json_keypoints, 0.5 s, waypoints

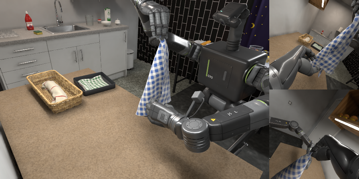R 533 33 462, -5 42 -91, 4 91 42, 0, tips 13 40 125, 21 49 125, 4 48 126, -13 47 122, -28 49 110. L 574 119 222, -59 -71 -38, -73 67 -13, 27, tips 15 -26 125, 21 -68 126, 4 -69 125, -12 -69 121, -28 -71 110. Base. Camera 937 552 603, -42 -76 -50, -88 47 4
{"right": {"points": [539.5, -17.4, 571.2, 532.5, 23.8, 458.3, 533.3, 41.9, 466.6], "thumb": [12.8, 39.8, 125.1], "index": [20.5, 48.6, 125.0], "middle": [4.2, 48.4, 126.1], "ring": [-12.7, 46.9, 121.7], "little": [-27.7, 48.9, 109.6]}, "left": {"points": [644.7, 204.4, 266.9, 556.4, 134.9, 218.6, 590.7, 103.0, 224.8], "thumb": [15.2, -25.9, 124.6], "index": [21.2, -67.9, 125.6], "middle": [4.1, -68.5, 125.0], "ring": [-12.5, -69.2, 121.5], "little": [-28.0, -71.0, 109.5]}, "base": [0.0, 0.0, 0.000]}

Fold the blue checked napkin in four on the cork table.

{"right": {"points": [531.9, -16.1, 570.1, 519.8, 23.8, 457.2, 518.4, 41.9, 465.5], "thumb": [16.9, 57.3, 119.0], "index": [19.6, 38.7, 121.8], "middle": [4.7, 42.7, 123.1], "ring": [-12.7, 47.1, 121.7], "little": [-27.7, 48.8, 109.6]}, "left": {"points": [633.4, 198.2, 264.0, 538.0, 135.8, 219.6, 570.4, 101.7, 223.1], "thumb": [15.3, -25.6, 124.6], "index": [21.2, -67.8, 125.6], "middle": [3.9, -67.9, 125.0], "ring": [-12.5, -68.8, 121.5], "little": [-27.9, -70.6, 109.5]}, "base": [0.0, -0.1, 0.000]}
